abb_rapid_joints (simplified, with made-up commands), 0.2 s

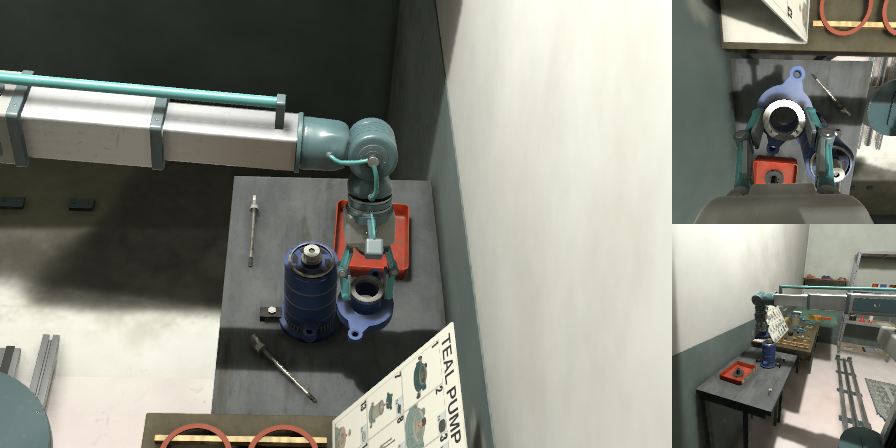R joints 1 87 163 163 -19 -85 -94, 840 -95 156, 2 -33 -94, -100 -6 0, 50. Torso joints 706. Base. Camera 745 -977 1252, 3 68 -73, 100 0 4
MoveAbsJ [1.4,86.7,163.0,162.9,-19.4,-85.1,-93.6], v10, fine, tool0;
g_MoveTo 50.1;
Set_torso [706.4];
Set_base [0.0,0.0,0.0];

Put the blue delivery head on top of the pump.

MoveAbsJ [-0.6,89.4,139.8,139.8,-19.4,-86.5,-97.4], v500, fine, tool0;
g_MoveTo 40.5;
